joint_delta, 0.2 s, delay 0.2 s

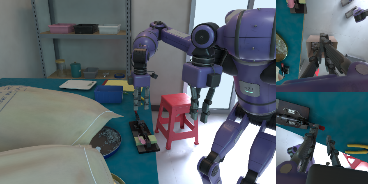R joints 127 124 -102 132 95 -75 64, 405 -392 70, 0 0 -100, -52 -86 0, 30. L joints 147 58 -90 107 -67 85 -30, 532 -7 208, 0 0 -100, -95 32 0, 4. Torso joints 271. Camera 1102 302 528, -65 -66 -37, -72 70 1

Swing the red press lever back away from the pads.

R494501495499494509497500 L494505491503493491546503
